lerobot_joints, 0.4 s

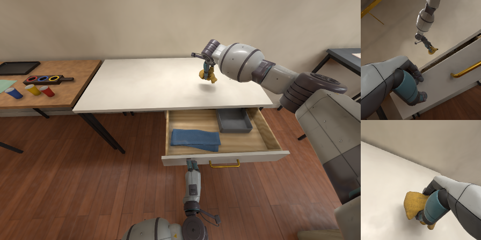R joints 97 31 -78 68 39 -71 71, 975 -235 237, 5 -1 -100, 89 -46 5, 15, tips 21 34 153, 30 69 155, 5 69 155. L joints 22 25 -78 121 -77 -80 83, 378 -71 79, 70 0 -71, -71 0 -70, 33, tips 21 -31 153, 30 -85 155, 6 -85 154. Torso joints 477. Base. Camera 192 -4 747, 60 -3 -80, -5 -100 0
{"right_j1.pos": 96.7, "right_j2.pos": 30.9, "right_j3.pos": -78.3, "right_j4.pos": 67.8, "right_j5.pos": 38.9, "right_j6.pos": -70.7, "right_j7.pos": 70.5, "right_grip.pos": 13, "right_thumb_x.pos": 20.7, "right_thumb_y.pos": 33.6, "right_thumb_z.pos": 153.3, "right_index_x.pos": 29.8, "right_index_y.pos": 69.5, "right_index_z.pos": 155.1, "right_middle_x.pos": 5.5, "right_middle_y.pos": 69.2, "right_middle_z.pos": 154.6, "left_j1.pos": 21.7, "left_j2.pos": 25.4, "left_j3.pos": -77.9, "left_j4.pos": 120.5, "left_j5.pos": -77.1, "left_j6.pos": -80.3, "left_j7.pos": 83.4, "left_grip.pos": 28, "left_thumb_x.pos": 21.0, "left_thumb_y.pos": -31.2, "left_thumb_z.pos": 153.1, "left_index_x.pos": 29.5, "left_index_y.pos": -85.1, "left_index_z.pos": 154.7, "left_middle_x.pos": 5.8, "left_middle_y.pos": -84.8, "left_middle_z.pos": 154.1, "t1.pos": 477.0, "forward.pos": 0.0, "left.pos": 0.0, "turn_left.pos": 0.0}

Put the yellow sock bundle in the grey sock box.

{"right_j1.pos": 96.7, "right_j2.pos": 31.0, "right_j3.pos": -78.3, "right_j4.pos": 68.0, "right_j5.pos": 38.9, "right_j6.pos": -70.8, "right_j7.pos": 70.5, "right_grip.pos": 0, "right_thumb_x.pos": 21.1, "right_thumb_y.pos": 36.1, "right_thumb_z.pos": 153.0, "right_index_x.pos": 29.5, "right_index_y.pos": 67.3, "right_index_z.pos": 153.9, "right_middle_x.pos": 5.5, "right_middle_y.pos": 68.2, "right_middle_z.pos": 154.6, "left_j1.pos": 21.7, "left_j2.pos": 25.4, "left_j3.pos": -77.9, "left_j4.pos": 120.5, "left_j5.pos": -77.1, "left_j6.pos": -80.3, "left_j7.pos": 83.4, "left_grip.pos": 28, "left_thumb_x.pos": 21.0, "left_thumb_y.pos": -30.9, "left_thumb_z.pos": 153.2, "left_index_x.pos": 29.5, "left_index_y.pos": -85.0, "left_index_z.pos": 154.7, "left_middle_x.pos": 5.9, "left_middle_y.pos": -84.3, "left_middle_z.pos": 153.6, "t1.pos": 477.1, "forward.pos": -0.1, "left.pos": 0.0, "turn_left.pos": 0.0}
